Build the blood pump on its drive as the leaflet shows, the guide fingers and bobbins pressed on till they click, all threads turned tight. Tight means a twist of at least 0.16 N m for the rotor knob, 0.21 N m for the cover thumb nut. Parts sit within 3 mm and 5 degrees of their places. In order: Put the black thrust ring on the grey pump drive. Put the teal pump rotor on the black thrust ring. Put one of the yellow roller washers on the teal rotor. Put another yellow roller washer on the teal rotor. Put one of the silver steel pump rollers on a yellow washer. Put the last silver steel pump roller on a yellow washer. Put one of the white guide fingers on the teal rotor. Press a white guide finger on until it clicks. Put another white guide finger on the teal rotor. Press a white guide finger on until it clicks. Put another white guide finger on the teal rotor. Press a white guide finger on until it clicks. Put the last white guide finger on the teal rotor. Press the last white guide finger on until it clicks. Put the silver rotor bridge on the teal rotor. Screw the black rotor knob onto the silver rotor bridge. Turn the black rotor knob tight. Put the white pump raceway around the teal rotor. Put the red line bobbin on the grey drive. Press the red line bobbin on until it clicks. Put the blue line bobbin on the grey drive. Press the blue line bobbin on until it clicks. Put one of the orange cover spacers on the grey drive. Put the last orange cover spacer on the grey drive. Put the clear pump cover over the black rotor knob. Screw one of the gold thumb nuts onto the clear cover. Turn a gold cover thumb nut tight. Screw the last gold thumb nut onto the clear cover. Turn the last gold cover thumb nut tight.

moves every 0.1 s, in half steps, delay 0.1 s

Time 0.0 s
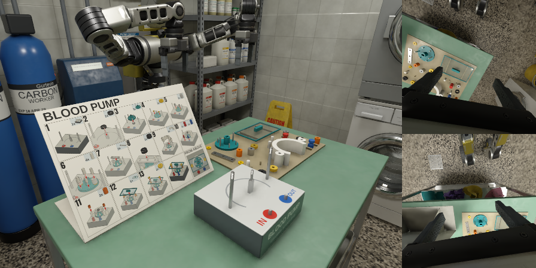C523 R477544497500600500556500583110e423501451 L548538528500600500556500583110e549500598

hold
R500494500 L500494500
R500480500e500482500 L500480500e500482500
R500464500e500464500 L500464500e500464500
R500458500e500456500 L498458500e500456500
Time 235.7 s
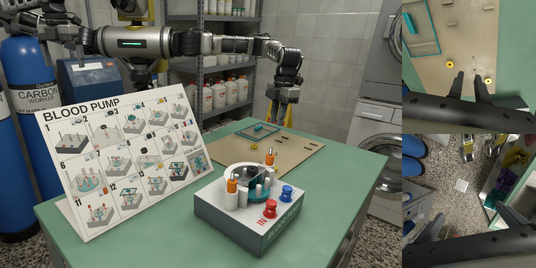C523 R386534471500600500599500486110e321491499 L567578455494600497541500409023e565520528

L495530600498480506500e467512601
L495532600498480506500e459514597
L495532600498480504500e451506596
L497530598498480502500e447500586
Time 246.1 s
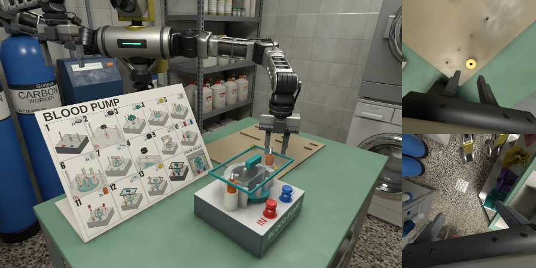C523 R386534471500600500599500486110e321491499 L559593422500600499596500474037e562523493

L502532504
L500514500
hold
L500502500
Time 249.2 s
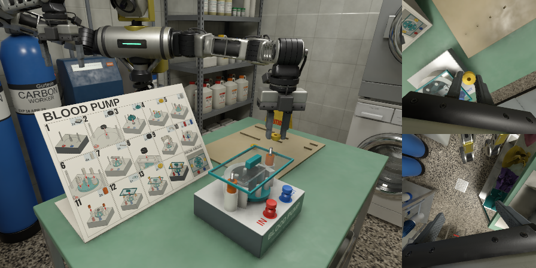C523 R386534471500600500599500486110e321491499 L550567400499600500600501499027e550520472

L478504451498486500500
L489512472498492500500
L498510492
L500506500
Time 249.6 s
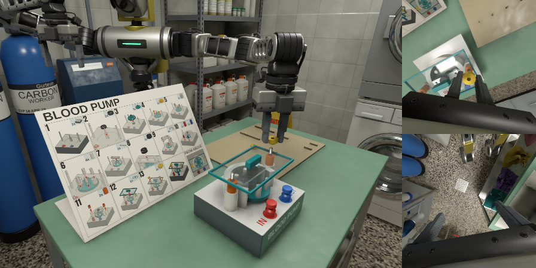C523 R386534471500600500599500486110e321491499 L545566390500600500600500510027e540519461

L502504500
hold
hold
hold
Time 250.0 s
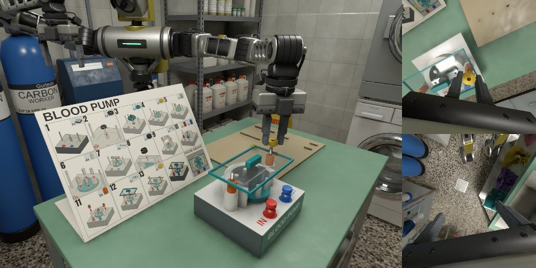C523 R386534471500600500599500486110e321491499 L545567389500600500600500510027e540519461

L500500502
L498502502
L498504500
L498508500
L500510500
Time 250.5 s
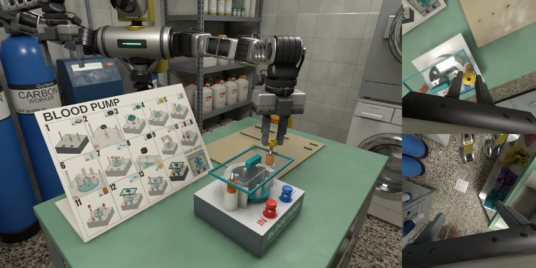C523 R386534471500600500599500486110e321491499 L545567390500600500600500510027e540519461

L500508500
L500508500
L500510500
L500510500
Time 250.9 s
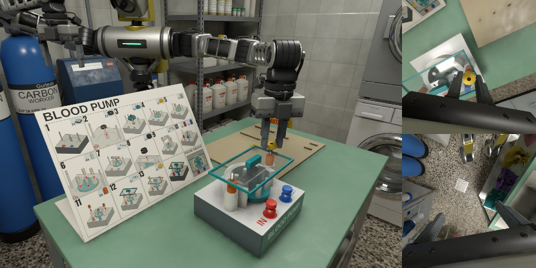C523 R386534471500600500599500486110e321491499 L545569390500600500600500510027e540520461

L500508500
L500506500
hold
hold
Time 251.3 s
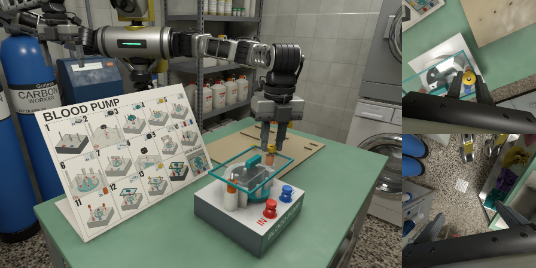C523 R386534471500600500599500486110e321491499 L545571390500600500600500510027e540521462

L500502500502540500500
L500502500502582500500
L500502500500598500500e502494502
L500502500500600500500
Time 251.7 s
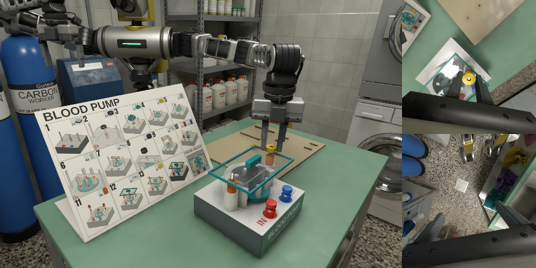C523 R386534471500600500599500486110e321491499 L545571390500600500595500470027e540521461

L500502500500598500500
L500502500500598500500
L500502500500598500500
L500502500500598500500
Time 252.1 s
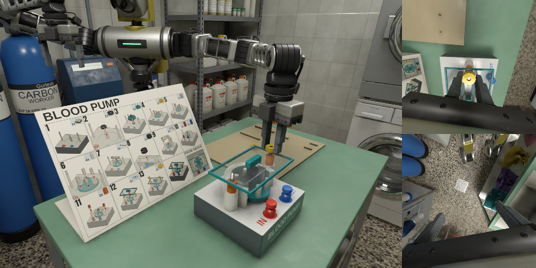C523 R386534471500600500599500486110e321491499 L545571389500600500549500413027e540521461

L500502500500600500500e502494504
L498500500498600500500
L498500500498598500500
L498500500500598500500
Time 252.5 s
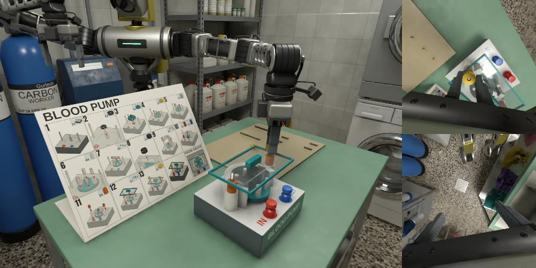C523 R386534471500600500599500486110e321491499 L545571389500600500476500403027e540520461

L498500500500598500500
L498500500498598500500
L500500502500600500500
L500500502500592500500e502496500
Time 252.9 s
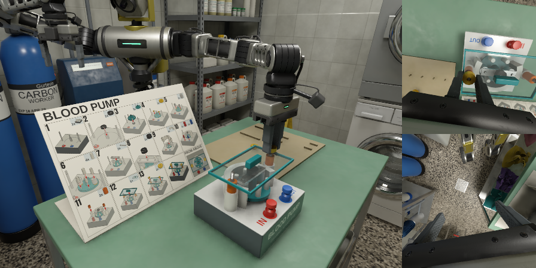C523 R386534471500600500599500486110e321491499 L545571389500600500416500445027e540520461

L498500502500556500500
L500500502500520500500
hold
hold
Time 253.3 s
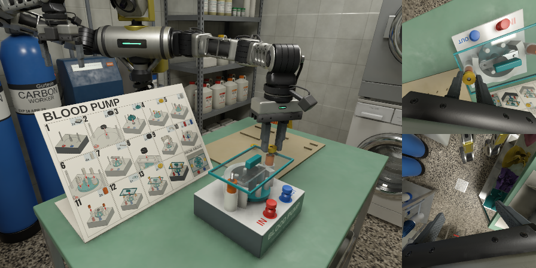C523 R386534471500600500599500486110e320491499 L545571389500600500403500478027e540520462

L500500502500456500510
L500500502500412500509
L500500500500396500500
L500498498500396500500e498498500
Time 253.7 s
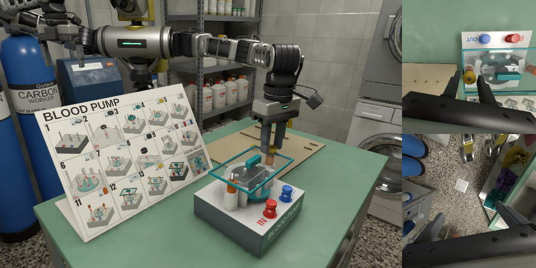C523 R386534471500600500599500486110e321491499 L545571390500600500420500440036e540520462

L498500500500398500500
L500500500500398500500
L500500500500398500500
L500500500500398500500e500496500
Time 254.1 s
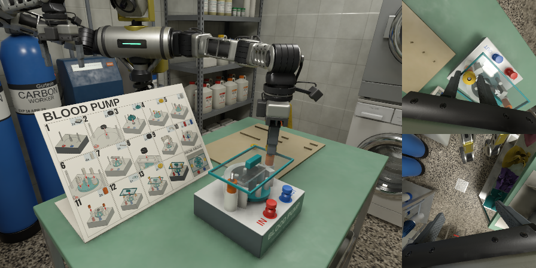C523 R386534471500600500599500486110e321491499 L545571390500600500486500401036e540520462

L500500500500398500500
L500500500500396500500
L500500500500396500500
L500500500500398500500
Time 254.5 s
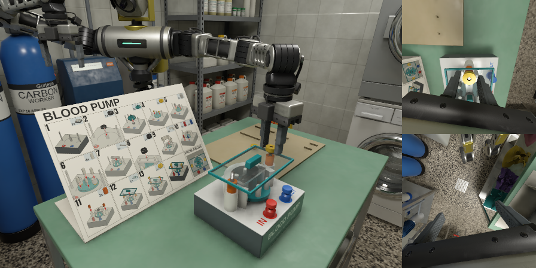C523 R386534471500600500599500486110e321491499 L545571390501600500561500421036e540520461

L500500500500398500500
L500500500500398500500e500498502
L500500500500398500500
L500500500500396500500
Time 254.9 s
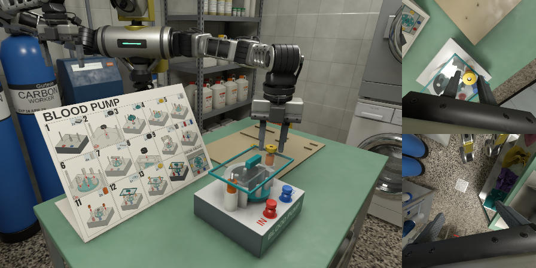C523 R386534471500600500599500486110e321491499 L545571389501600500599499486036e540521461

L500500502500396500500
L500500502500398500500e502498500
L500500500500398500500
L500500498498398500500
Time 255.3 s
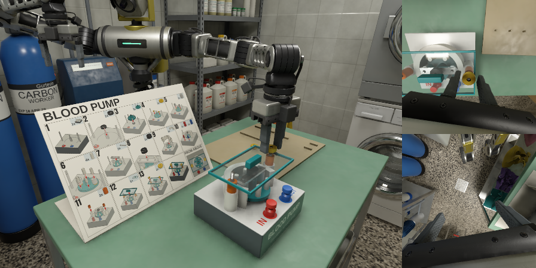C523 R386534471500600500599500486110e321491499 L545571390500600501580499560036e540521461

L500500500500398500500
L502500500500396500500
L500500500500396500500e502494504
L500500500500398500500
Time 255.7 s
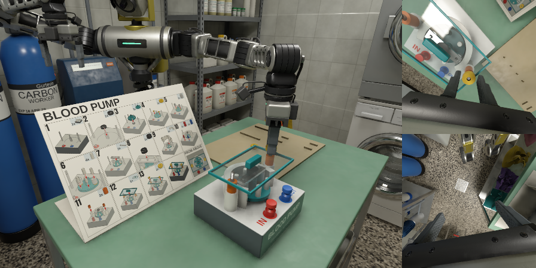C523 R386534471500600500599500486110e321491499 L545571390500600501513499599036e539522461

L500500500500398500500
L500502500500398500500
L500500500500398500500
L500500500500404500500
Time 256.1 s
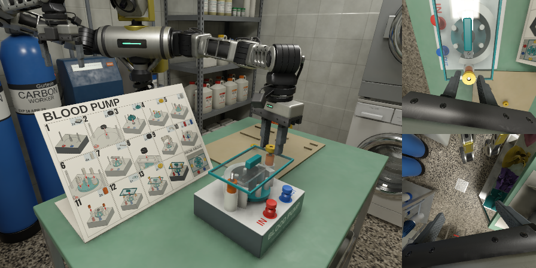C523 R386534471500600500599500486110e320491499 L545571390500600500440500580036e540521461

L500500500500440500500
L500500500500486500464
L500500500498542500500
L500500500498584500500
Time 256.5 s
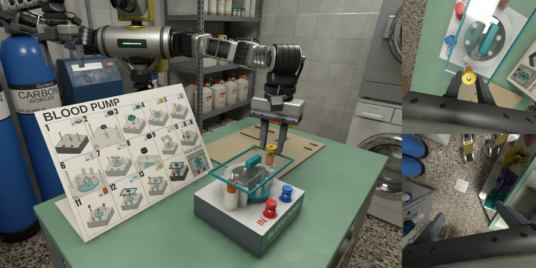C523 R386534471500600500599500486110e320491499 L545571390500600500419500558027e539522461

L498500500500600500500e500494498
L498500500500602500500
L498500500500604500500
L498500500500604500500
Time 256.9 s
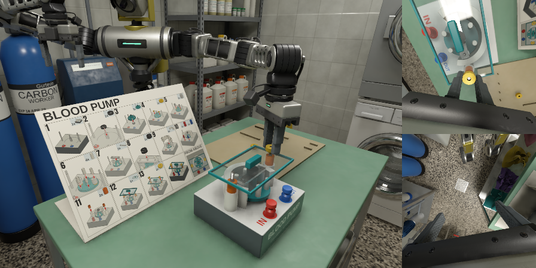C523 R386534471500600500599500486110e321491499 L545571389500600500480500598026e540522461

L498500502500602500500
L498500502500602500500
L498500502500604500500e502494500
L498500502500604500500
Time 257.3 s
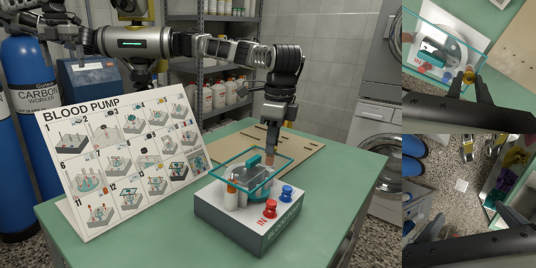C523 R386534470500600500599500486110e321491499 L545571389500600500555500583026e540522461

L498500502500602500500
L500500502500602500500
L500500502500604500500
L500500502500604500500
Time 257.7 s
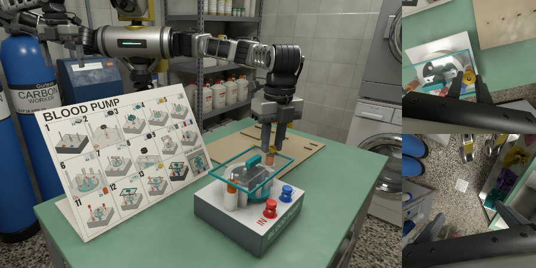C523 R386534471500600500599500486110e321491499 L545571389500600500598500520026e540521461

L500500502500602500500e504492504
L500500502500602500500
L500500502500604500500
L500500502500604498500
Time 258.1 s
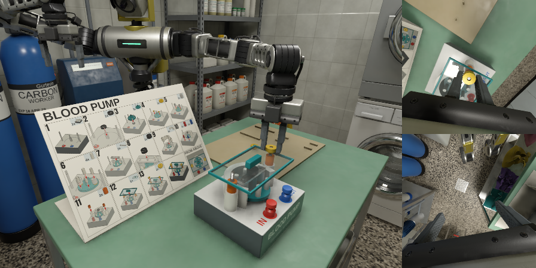C523 R386534471500600500599500486110e320491499 L545571389500600500583500444026e540520461

L500500502500602498500
L500500502500602500500
L500500502500602498500
L500500502500604498500e502496500
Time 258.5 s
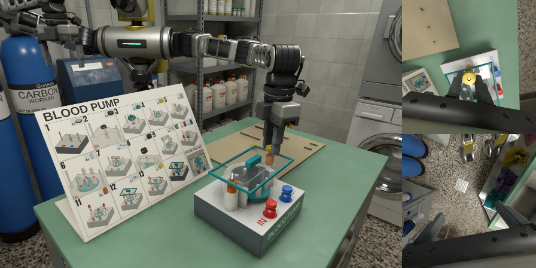C523 R386534471500600500599500486110e321491499 L545571389500600500520500402026e540521462

L500500500500604500500
L500500500500602500500
L500500500500602500500
L500500500500604500500
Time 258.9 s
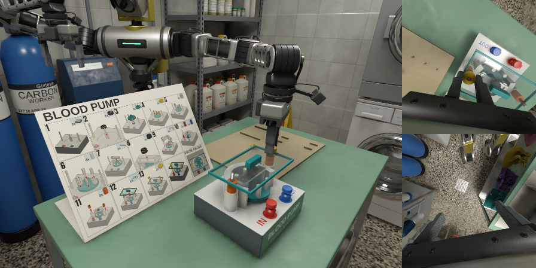C523 R386534471500600500599500486110e321491499 L545571390500600500444500417026e540520462

L500500500500604500500e500494500
L500500500500596500500
L500500500500558500500
L500500500500520500500
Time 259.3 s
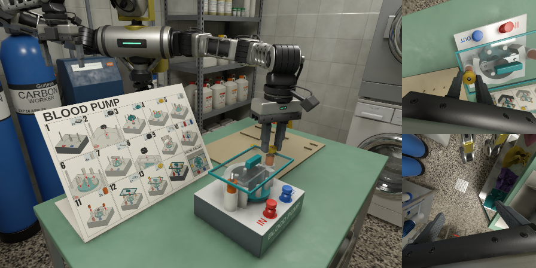C523 R386534471500600500599500486110e320491499 L545571390500600500403500474026e540520461

hold
hold
L500500500500456500510
L500500500500412500500
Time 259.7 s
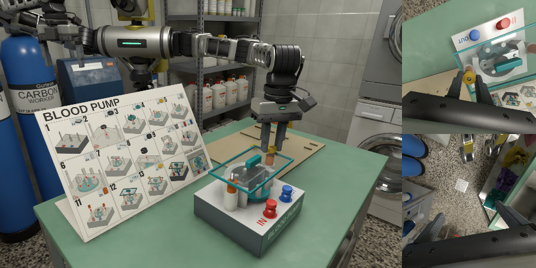C523 R386534471500600500599500486110e320491499 L545571390500600500404500474027e540520461

L500500500500398500500
L500500500500398500500e502496502
L500500500500398500500
L500498500500398500500
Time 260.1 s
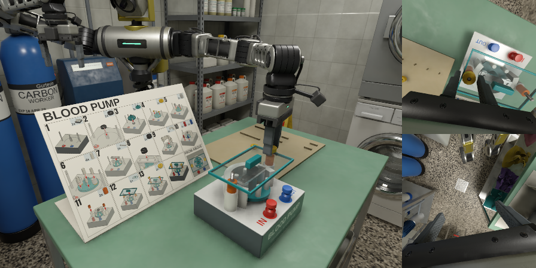C523 R386534471500600500599500486110e320491499 L545572390500600500449500414036e540520462

L500500500500398500500
L500500500500398500500
L500500500500398500500
L500500500500396500500e500494498
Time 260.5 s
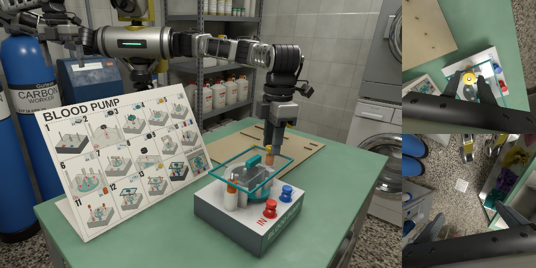C523 R386534471500600500599500486110e321491499 L545571390500600500525499403036e540521462

L500500500500396500500
L500500500500398500500
L500502500500398502500
L500500500500398500500
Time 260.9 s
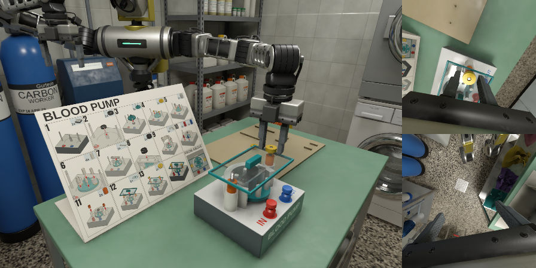C523 R386534471500600500599500486110e321491499 L545571390500600500586500449036e540520462

L500500502500398500500
L498500500500398500500
L500500500500396500500
L500500500500396502500e500496498
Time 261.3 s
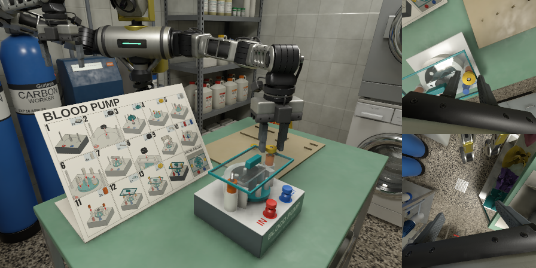C523 R386534471500600500599500486110e321491499 L545571390501600500597499525036e540521461

L502500500500398502500
L502498500500398500500
L500500500500398500500
L498500500500398500500
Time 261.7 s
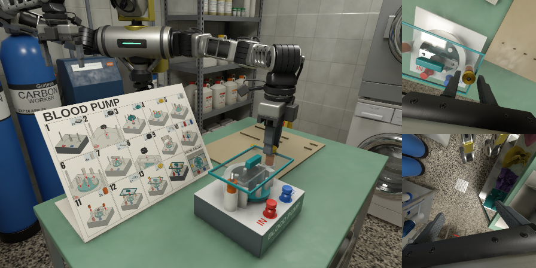C523 R386534471500600500599500486110e321491499 L545571390500600500551500586036e540521461

L500502502500396500500
L500500500500396500500e502496502
L500500500500398500500
L500498500500398500500
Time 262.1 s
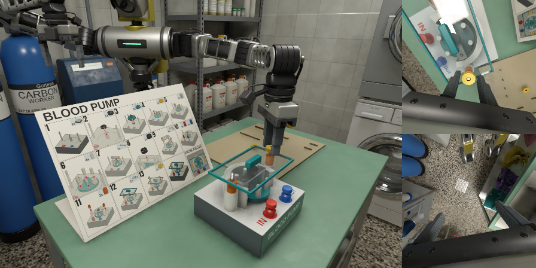C523 R386534471500600500599500486110e321491499 L545571390500600500475500597036e540522461

L500500500500398500500
L500500500500404500500
L500500500500440500500
L500500500500488500463
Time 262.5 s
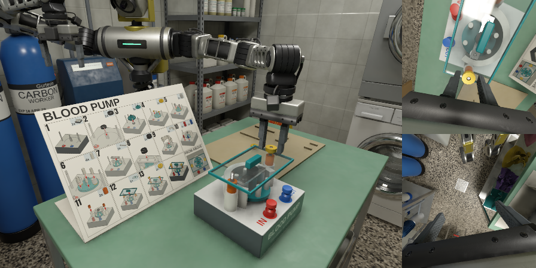C523 R386534471500600500599500486110e321491499 L545571390500600500417500556036e540522461

L500502500500542500500
L500502500500582500500e500496498
L498502500500600500500
L498502500500604500500
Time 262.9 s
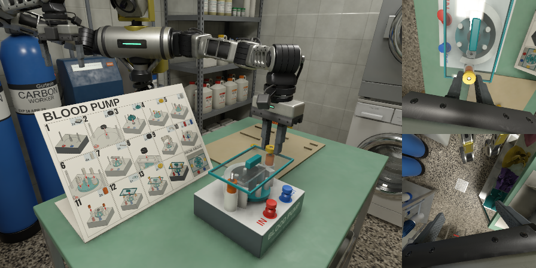C523 R386534471500600500599500486110e321491499 L545571390500600500444500583026e540522461

L498502500500604500500
L498502500500604500500
L498502500500604500500e502492502
L498502502500602500500
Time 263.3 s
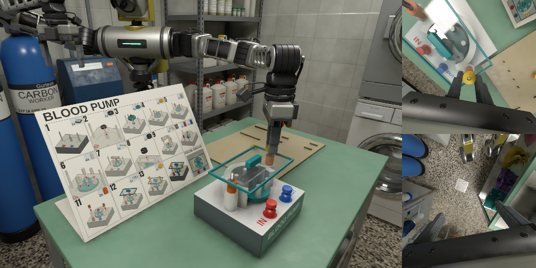C523 R386534471500600500599500486110e321491499 L545571389500600500520500598026e540522461

L500502502502602500500
L500502500502602500500
L500502500500604500500
L500502500500604500500
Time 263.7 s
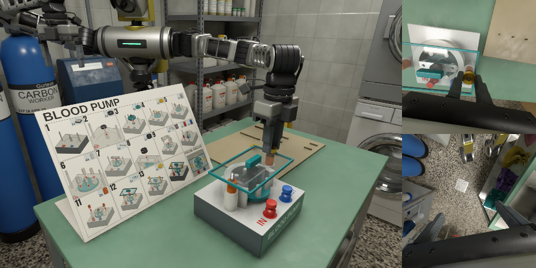C523 R386534471500600500599500486110e321491499 L545571390500600500583500556025e540521461

L500502500500602500500
L500502500500602500500e502494502
L500502500500604500500
L500502500500602500500
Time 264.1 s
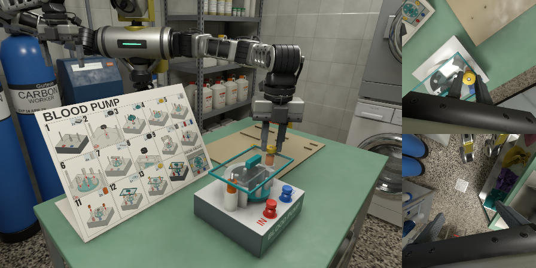C523 R386534471500600500599500486110e321491499 L545571390500600500598500480025e540521461

L500502500500602500500
L500502500500604500500
L498502500500604500500
L498502500500602500500e502492504
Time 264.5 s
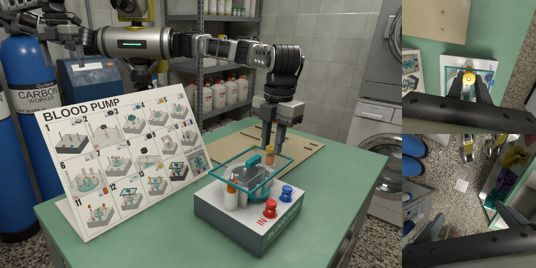C523 R386534471500600500599500486110e321492499 L545571390500600500555500417025e540521461

L498502500500602500500
L498502500500602500500
L498502500500604500500
L498502500500604500500
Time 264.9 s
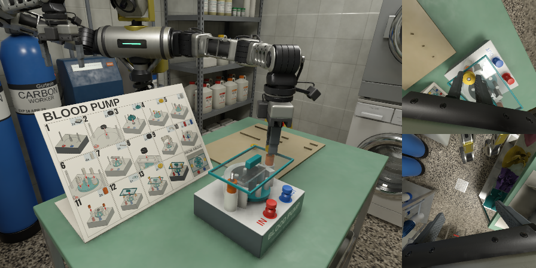C523 R386534471500600500599500486110e321491499 L545571389500600500481500402025e540520461

L498502502500602500500
L498502502498602500500
L498502502500604500500
L498502502500596500500
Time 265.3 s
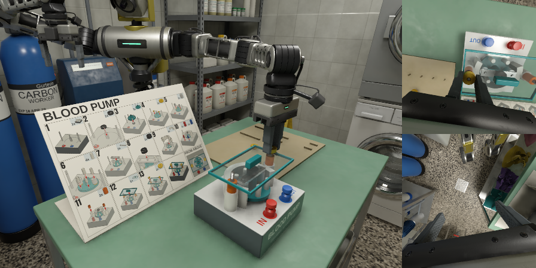C523 R386534471500600500599500486110e321491499 L545571389500600500417500444025e540520462

L498502502500560500500e502496500
hold
hold
hold
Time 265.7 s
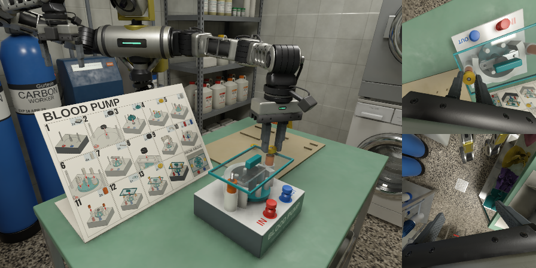C523 R386534471500600500599500486110e320491499 L545572389500600499402500478025e540520462

L500500500500500500500
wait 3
L500500502500456500511
L498500502500412500500
L498502502500398502500
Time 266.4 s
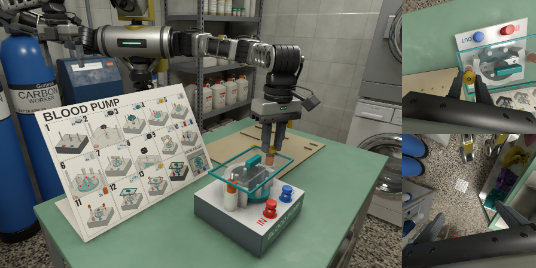C523 R386534471500600500599500486110e320491499 L545572389500600500410500457036e540520462

L500500500500398500500
L502500500500396500500
L500500498500396500500e498496498
L500500500500398500500
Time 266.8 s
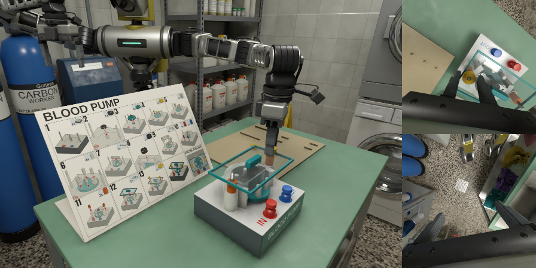C523 R386534471500600500599500486110e320491499 L545572390500600500467500405036e540521462

L500500500500398500500
L500500500500398500500
L500500500500398500500
L500500500500398500500
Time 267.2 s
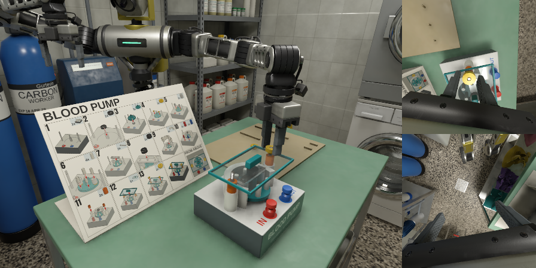C523 R386534471500600500599500486110e320491499 L545572389501600500543499410036e540521462

L500500500500396500500e500496502
L500500500500396500500
L500500500500398502500
L500500500500398502500
